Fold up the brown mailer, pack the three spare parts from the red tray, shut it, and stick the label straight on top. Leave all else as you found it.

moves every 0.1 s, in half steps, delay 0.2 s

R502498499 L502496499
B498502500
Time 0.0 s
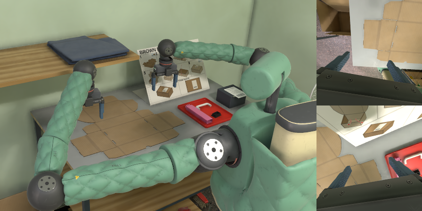C529 R516713685500600500591500542110e641673702 L434702581500600500591500542110e425694464

B494506499
B488512499
B481518498
B474524497
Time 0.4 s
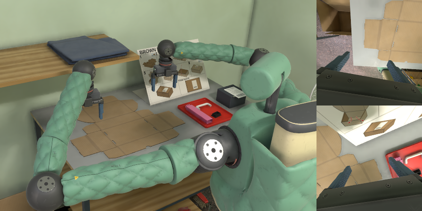C529 R516714684500600500591500542110e640673700 L434702580500600500591500542110e424694463

B469529497
R504496499 L504496499 B464534497
B460538496
B455542496
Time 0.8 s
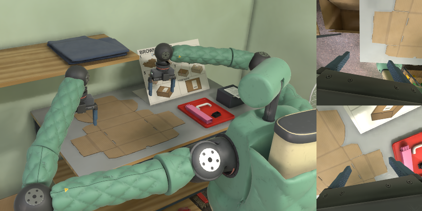C529 R512713668500600500591500541110e637673686 L429702565500600500591500541110e419695450

B453544496
B450547496
B449549495
B448550495
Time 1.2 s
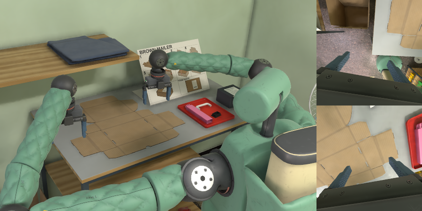C529 R505713645500600500592500540110e631673662 L421702542500600500592500540110e410694429

B449548496
B449548496
B452545495
B455542496
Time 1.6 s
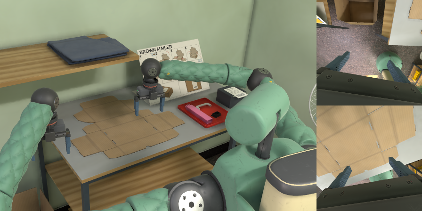C529 R498714621500600500592500539110e623673633 L412702519500600500592500539110e399694403

B457540497
B463536497
B467531497
B472526497
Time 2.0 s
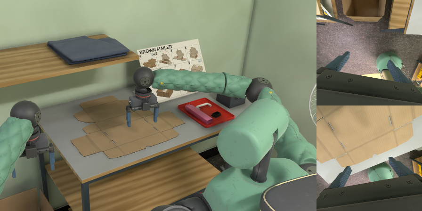C529 R490713594500600500593500538110e616674607 L402702493500600500593500538110e389694380

B478521498
B485515498
B492508499
hold
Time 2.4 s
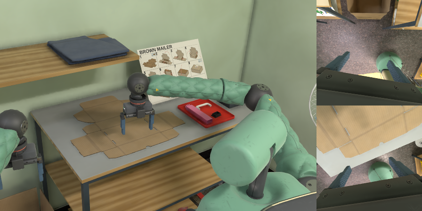C529 R486713581500600500593500537110e611674591 L398702481500600500593500537110e382694366

hold
hold
hold
hold
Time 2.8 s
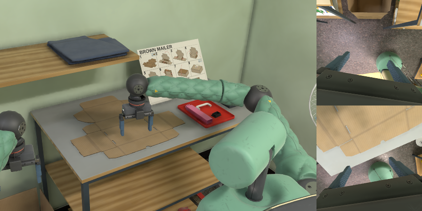C529 R485714579500600500593500537110e610674588 L397702479500600500593500537110e381693364

hold
hold
hold
E495499
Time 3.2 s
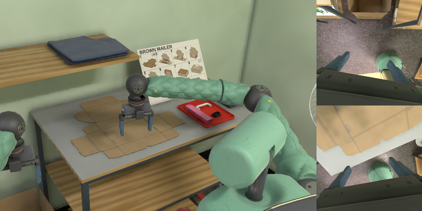C529 R485713579500600500593500537110e610673588 L397702479500600500593500537110e381694363

E474496
E441490
E409485
E389482
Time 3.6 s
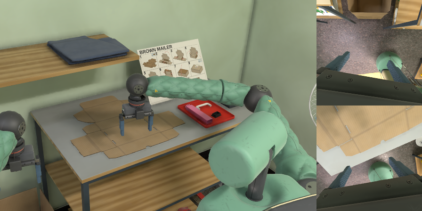C529 R485713579500600500593500537110e610673588 L397702479500600500593500537110e381694364

E389482
E408485
E442490
hold
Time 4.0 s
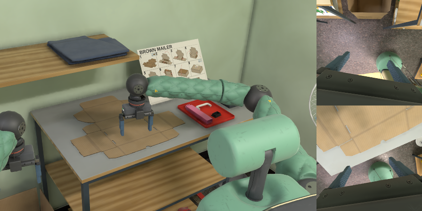C529 R485713579500600500593500537110e610673588 L397702479500600500593500537110e381694364

hold
hold
hold
hold
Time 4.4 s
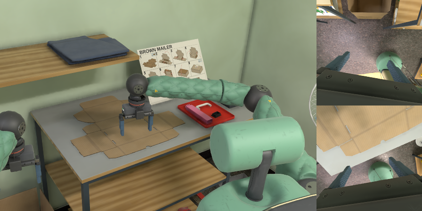C529 R485713579500600500593500537110e610673588 L397702479500600500593500537110e381694364

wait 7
L502498499502498499500
hold
L501496498
L500496500501500498500
hold
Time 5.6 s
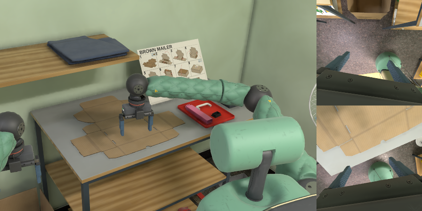C529 R485713579500600500593500537110e610673588 L397703479501600501593499538110e381695363

L502498501502498499500
L502498501502498499500
L502498499503498497500
Re492506500 L502498501e498508506
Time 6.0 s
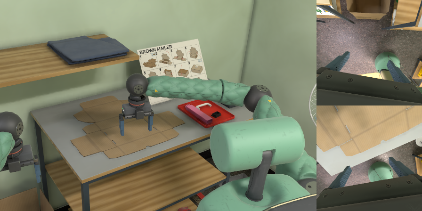C529 R485713579500600500593500537110e610673588 L396703480502600502592497538110e381695363

L502498501503498497500
L501496502
L501498502503498497500
L501498502503498497500
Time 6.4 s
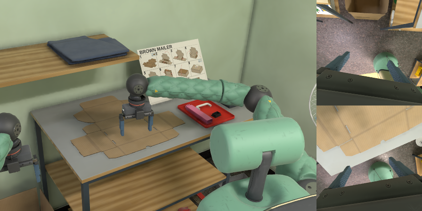C529 R485714579500600500593500537110e610674588 L396703480505600504592494539110e381697363

Re489506501 L501498502503498497500e498506506
L503498503503498497500e498508508
L503498505504496495500e498512508
L503502503504496495500
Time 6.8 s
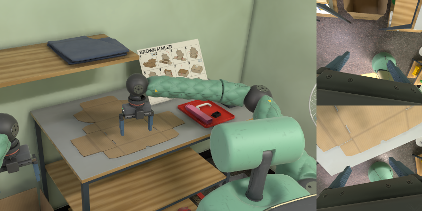C529 R485713579500600500593500537110e610673588 L396703481507600506591491540110e381698363

L503498505504498495500
L505498505504500495500
L505498505504498495500e498508508
L504498507503498497500e497510512
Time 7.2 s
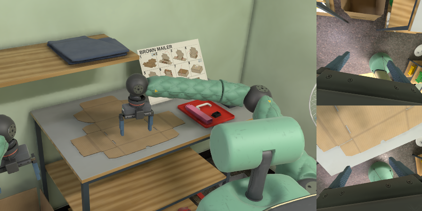C529 R485713579500600500593500537110e610674589 L396704482510599508590487542110e381701363

L504498509505498495500e498508508
L504498507505498495500e499508504
L504500507504498495500
L506496510504498495500e497502512
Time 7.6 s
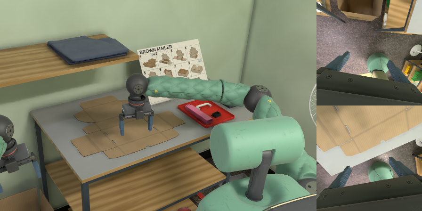C529 R485714579500600500593500537110e610674589 L396704484514598512588482543110e381704364

L507498512504500493500e496508513
L507498512506500493500e497512510
L507498512505498495500e497506510
L509496513504498495500e496504515
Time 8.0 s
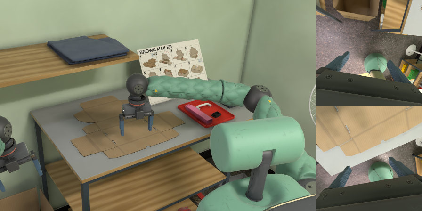C529 R485713579500600500593500537110e610674589 L397704486518597514587477543110e381707366

L510496515504500493500e496502515
L510496517506500493500e497502512
L510496517506500493500e497504512
L510494517504500495500e495504519
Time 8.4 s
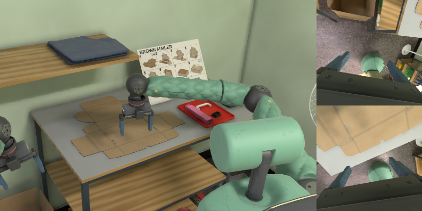C529 R485713579500600500593500537110e610674589 L398704489523596517586472543110e380710368

L512494518504500495500e494502521
L514494518504500493500e495500517
L513494520506500493500e496502515
L513492520505500495500e495502517
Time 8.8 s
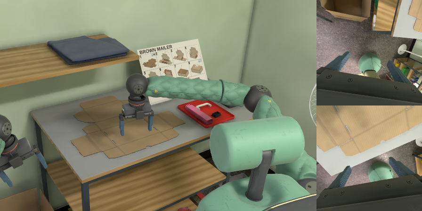C529 R485714579500600500593500537110e610674589 L400704494527594521584466542110e379712372

L515492521504500495500e494502521
L516490523504502493500e494498523
L516490523504502495500e494504523
L517488521504502495500
